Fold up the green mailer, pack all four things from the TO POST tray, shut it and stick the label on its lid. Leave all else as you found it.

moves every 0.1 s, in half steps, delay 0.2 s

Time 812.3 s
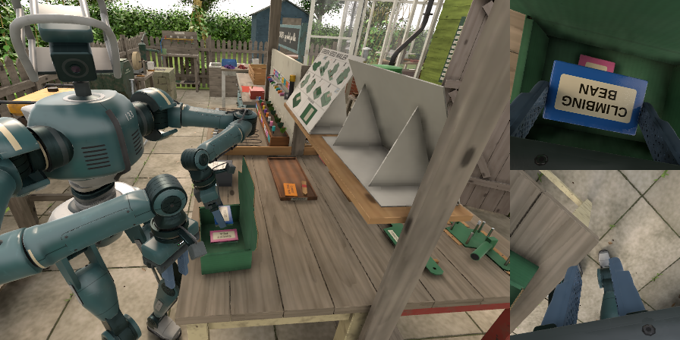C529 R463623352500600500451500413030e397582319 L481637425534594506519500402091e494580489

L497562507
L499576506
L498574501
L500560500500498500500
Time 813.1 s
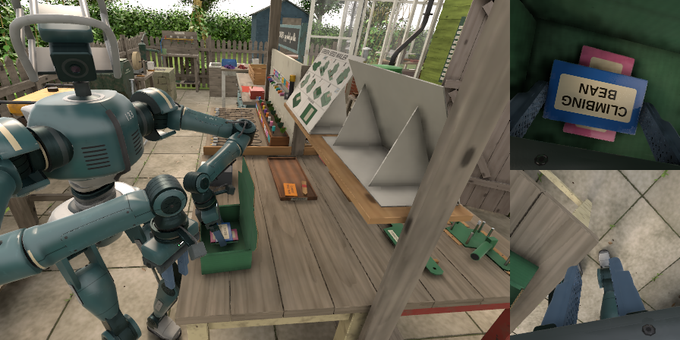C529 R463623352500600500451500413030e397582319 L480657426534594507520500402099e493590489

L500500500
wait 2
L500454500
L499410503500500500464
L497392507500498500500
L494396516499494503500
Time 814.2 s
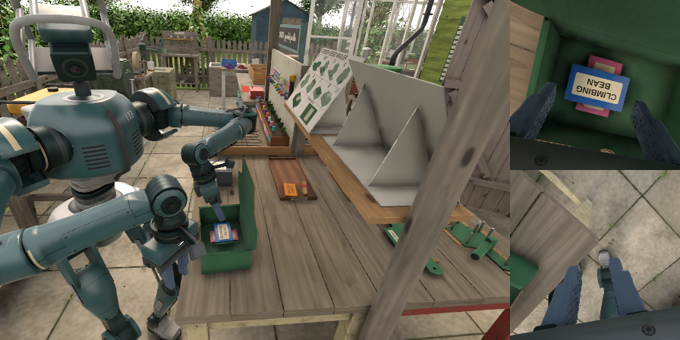C529 R463623352500600500451500413030e397582319 L479632429531595507525499403074e494578493

L490424574496468512500
L499426576496464512500
L512430577495462511500
L522440577494464509500
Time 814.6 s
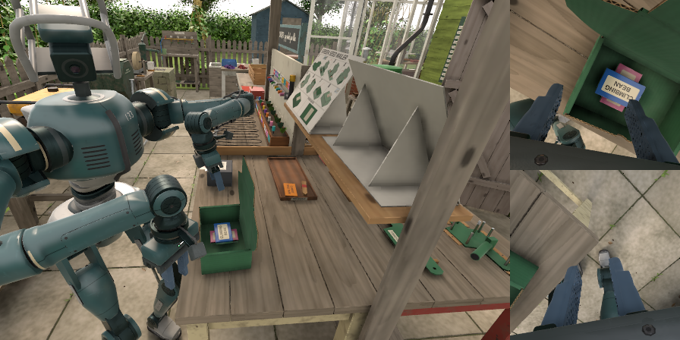C529 R463623352500600500451500413030e397582319 L475615444522597509544498410065e491567509

L535452573496464508500
L547462572497462507500
L559476569498462504500
L568492565499462503500
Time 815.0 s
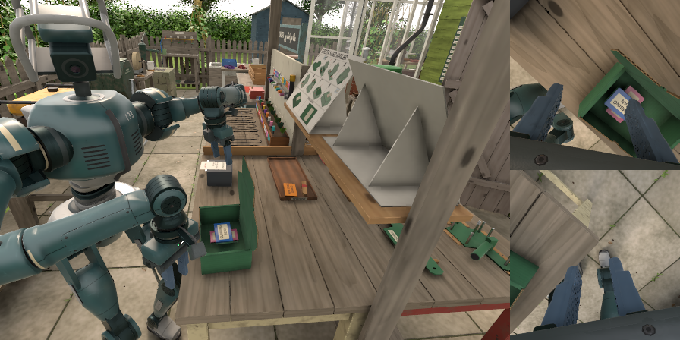C529 R463623352500600500451500413030e397582319 L479602460513599509567498425065e483565527

L577512563503462501500
L581530561509462499500e478508527
L577544556512466497500e487508516
L574556551517466496500
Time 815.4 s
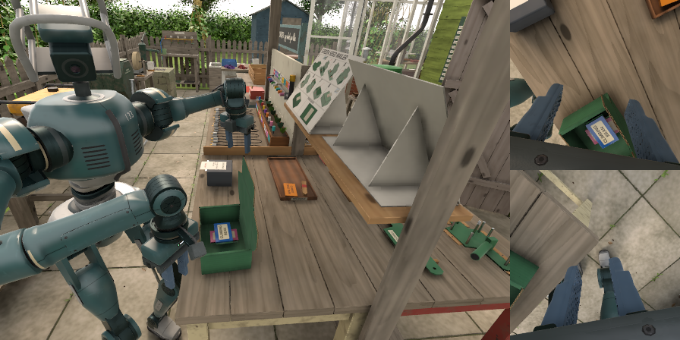C529 R463623352500600500451500413030e397582319 L493600474507599511585500447065e475568539

L562568547520468494500
L552574544523470494500
L540576541524474493500
L529578538527476494500
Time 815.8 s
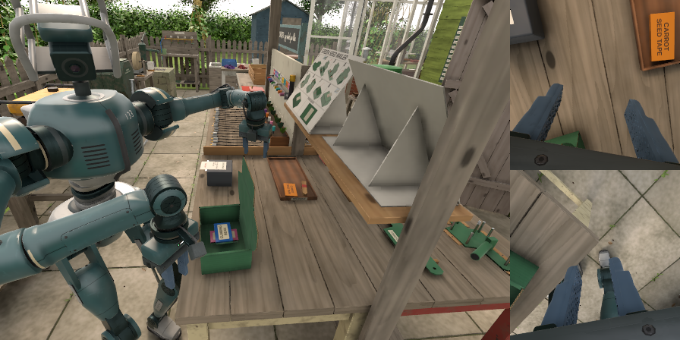C529 R463623352500600500451500413030e397582319 L507611486505597523595503470065e473571540

L515576536529478492500
L509572535529478492500
L513572530527482494500
L527570525521486495500
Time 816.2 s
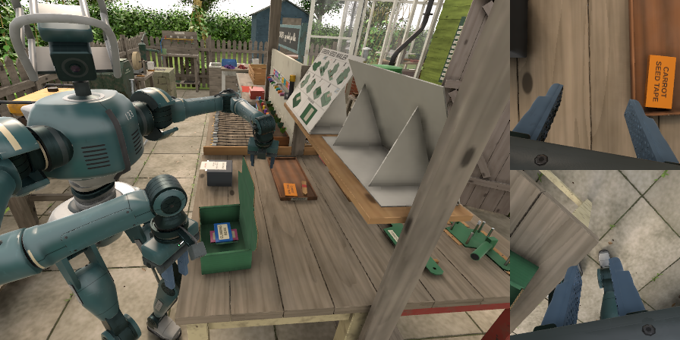C529 R463623352500600500451500413030e397582319 L514627495502591542599503489065e476574537

L548570518511492498500
L567564510e526512460
L577552506
L578536505
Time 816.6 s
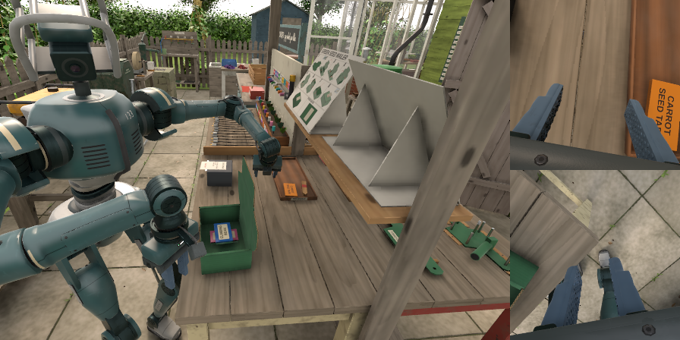C529 R463623352500600500451500413030e397582319 L519642501499583556600501500065e480579531

L574528505
L568522504
L563516503
L553510503
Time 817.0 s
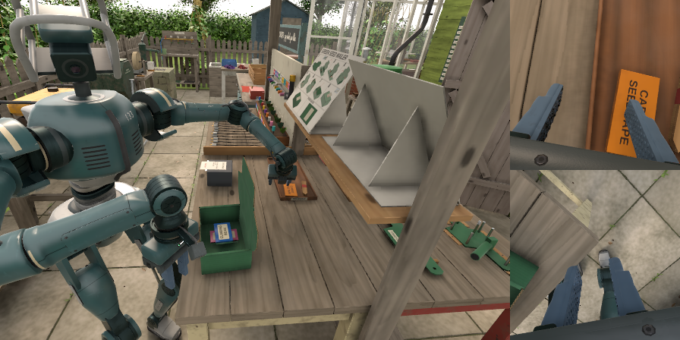C529 R463623352500600500451500413030e397582319 L535651502499583556600501500065e486581522

L532504500
L512502499
hold
L500500500502500499500
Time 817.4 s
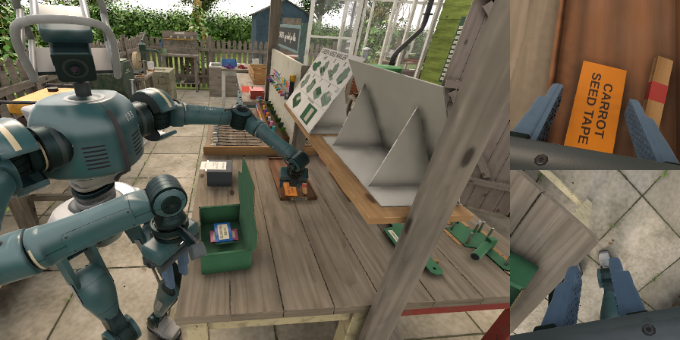C529 R463623352500600500451500413030e397582319 L546654503499583556600501500065e489584515

hold
hold
L501504494500502500500
L503510491
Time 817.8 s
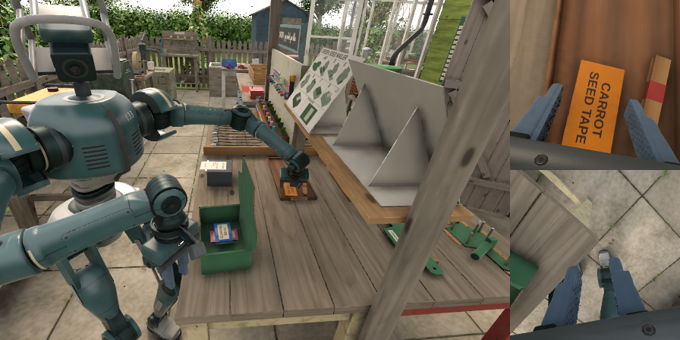C529 R463623352500600500451500413030e397582319 L546654503500583556600500500065e489584514

L504520492500502500500
L502528496
L500522500
hold
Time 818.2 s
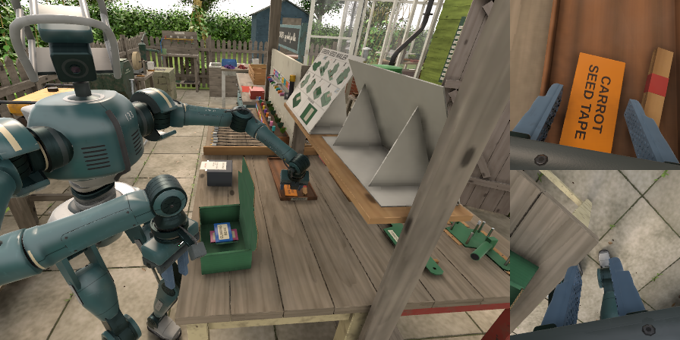C529 R463623352500600500451500413030e397582319 L547657502500583556600500499065e490585513

hold
L500504500500500500497
hold
L500504500500500500497
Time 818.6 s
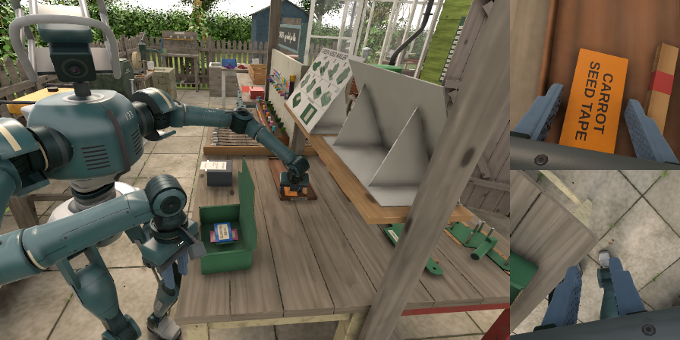C529 R462623352500600500451500413030e397582319 L546658502501583556600500499064e490586512

hold
L501504502497500499497
hold
L501504502500500500497
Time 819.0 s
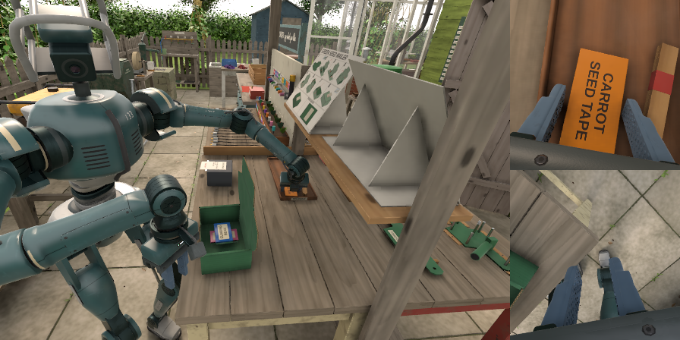C529 R462623352500600500451500413030e397582319 L546658502501582557600500499058e490586512

hold
L501504502500500500497
hold
L499504503500500500497
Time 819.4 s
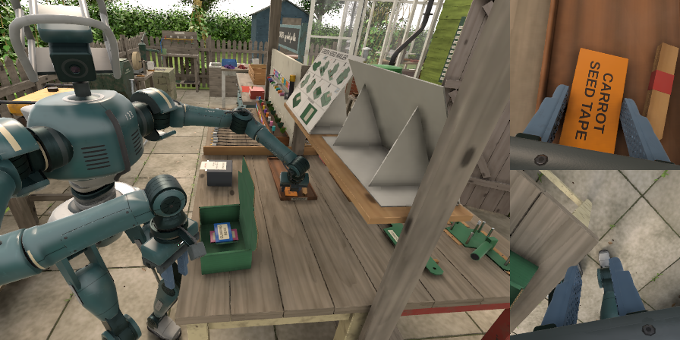C529 R462623352500600500451500413030e397582319 L547658502501583556600500499052e490586512

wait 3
L501488502
L498474501
L496472501
L486480497
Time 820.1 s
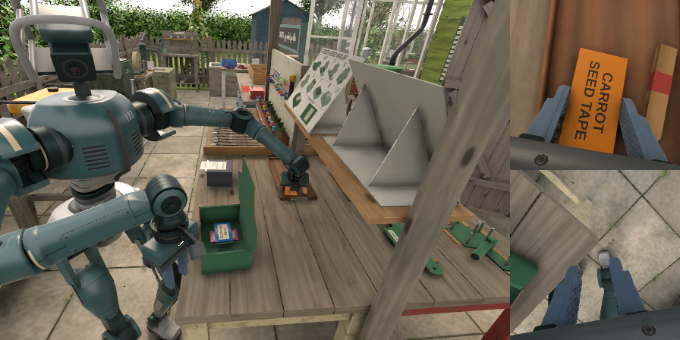C529 R463624352500600500451500413030e397582319 L547657502500583556600500499051e490586512

L463484496
L438482494
L416474494
L408466493
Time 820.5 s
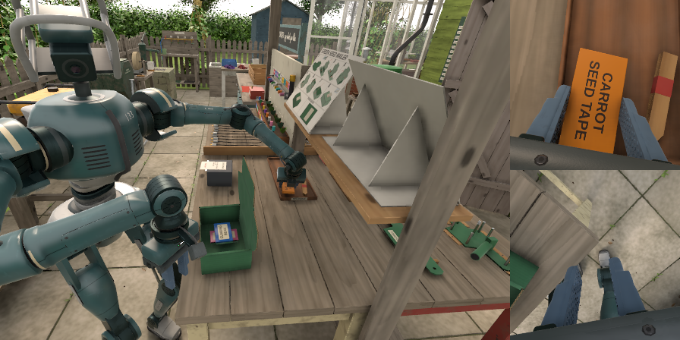C529 R463623352500600500451500413030e397582319 L541653501501583556600500499051e488583516

L408454493
L417442492498500501500
L440436487493502505500
L466434482487506509500
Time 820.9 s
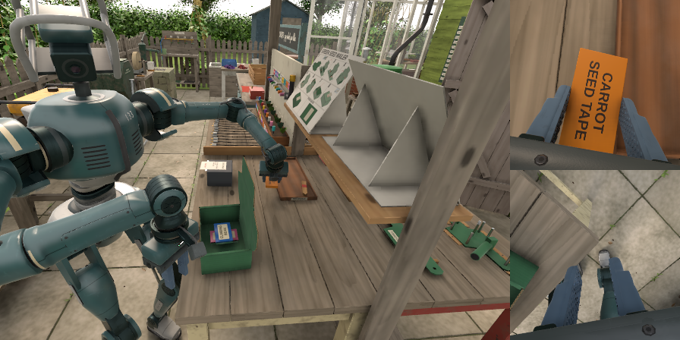C529 R463623352500600500451500413030e397582319 L522644499501583556600500498051e483580528

L496436476480512514500
L514436471476516514500
L515434465474518515500
L503430462475520517500
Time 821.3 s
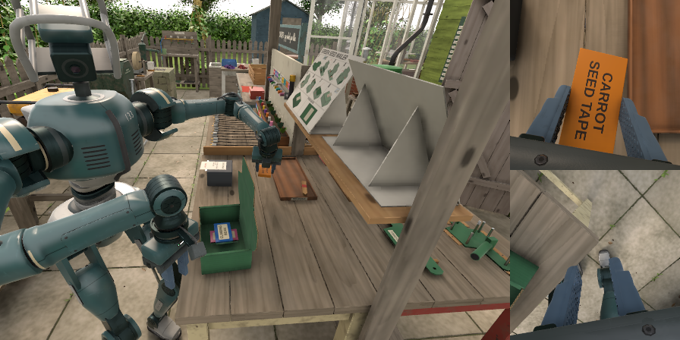C529 R463623352500600500451500413030e397582319 L517631495499589546599505491051e479576533

L486426459477524516500
L471422457477526513500e501474497
L453424457482528512500
L442428455487528509500e499470498
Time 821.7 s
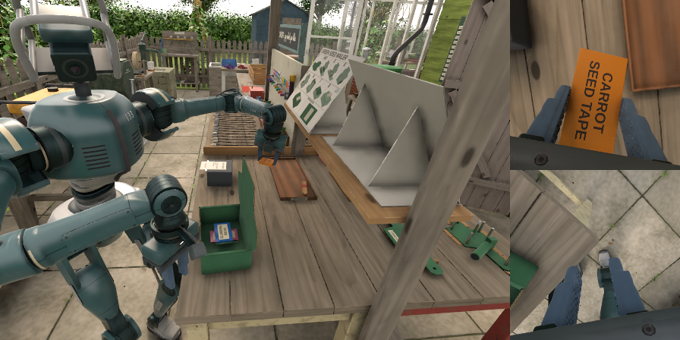C529 R463623352500600500451500413030e397582319 L517616487495595530596513474051e479572533

L431436453490528507500e499464496
L424442453492528506500e500462493
L418452452495530503500e504464485
L416462451498530501500e507462478
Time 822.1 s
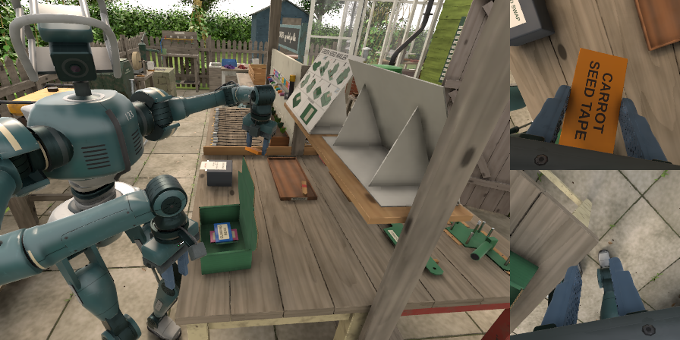C529 R463623352500600500451500413030e397582319 L502599475495598520586515451051e479564532

L415474447500532500500e507450471
L416486444501532497500e509446460
L420502441503534493500e517454450
L428516438503534491500e523464438
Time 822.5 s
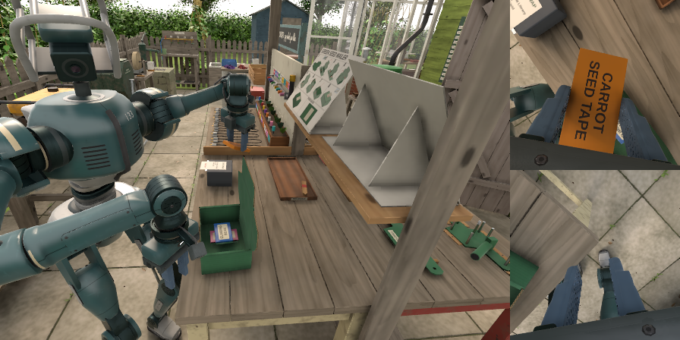C529 R463623352500600500451500413030e397582319 L487593466500598520574514434051e480557529

L441534436502534489500e526474424
L455548434501532487500e526482417
L473562436501532484500
L488574436500530483500
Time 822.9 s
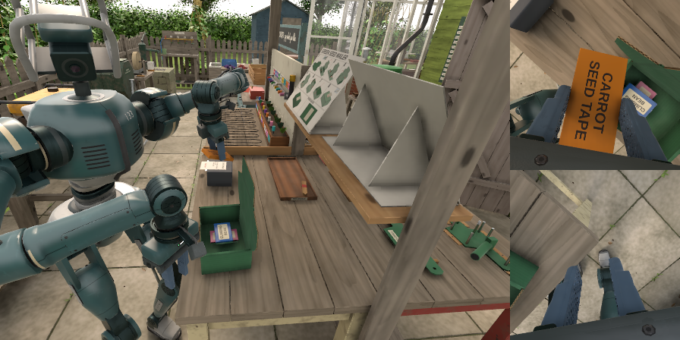C529 R463623352500600500451500413030e397582319 L473598452513597521556511418051e485549515

L501582438500528483500
L513586440499528481500
L522588444498526479500
L530588448498522479500e510534433
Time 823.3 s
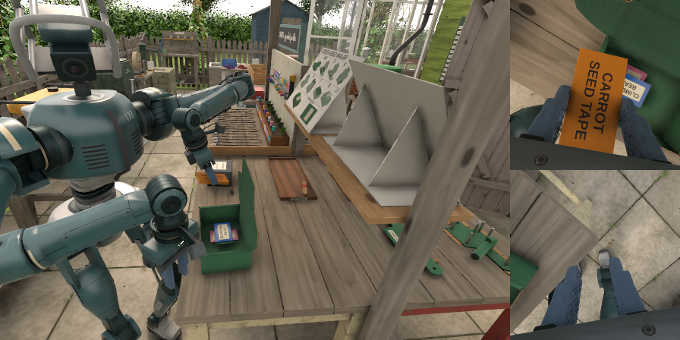C529 R463623352500600500451500413030e397582319 L472614439529594518539506408051e490550496

L535588449498520479500
L536582454498520482500
L524552471498512489500
L510520490
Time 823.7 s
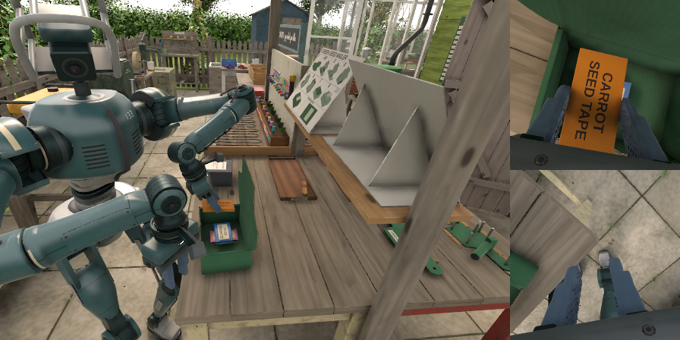C529 R463623352500600500451500413030e397582319 L478632428546588512523501403051e493557481

L503502501499500498500
hold
L502506499
L504540499
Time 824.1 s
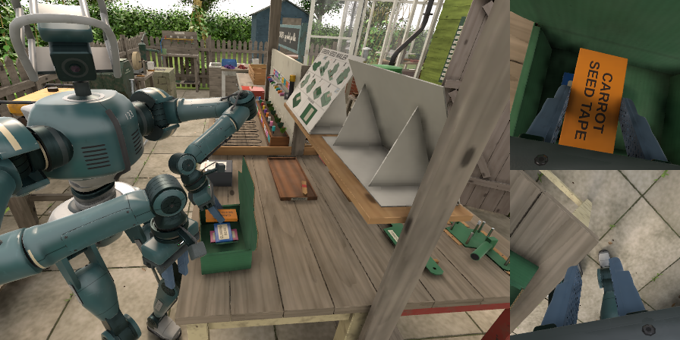C529 R463623352500600500451500413030e397582319 L480637426549587510520500402051e493561477

L504576499
L503580501
L502562499500500500510
L500532500
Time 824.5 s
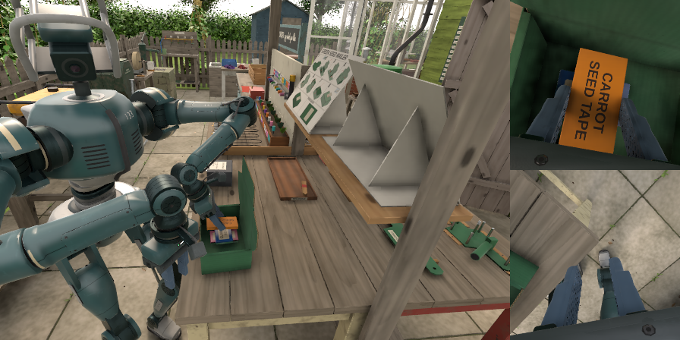C529 R463623352500600500451500413030e397582319 L481647426549587510520500402051e494566476

hold
hold
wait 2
L499458503
L501412504501500502497
